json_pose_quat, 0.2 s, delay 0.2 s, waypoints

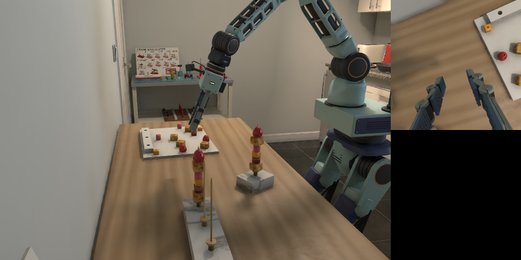R 635 82 179, 37 -4 -93, -11 -99 0, 44. Base. Camera 794 1160 504, -14 -94 -31, -99 15 -1
{"arm": {"position": [0.635, 0.082, 0.179], "rotation": [0.010, 0.981, -0.053, 0.188], "gripper": 0.044}, "base": [0.000, 0.000, 0.000]}

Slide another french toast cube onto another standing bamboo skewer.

{"arm": {"position": [0.634, 0.026, 0.161], "rotation": [0.012, 0.980, -0.062, 0.188]}, "base": [0.000, -0.001, 0.000]}
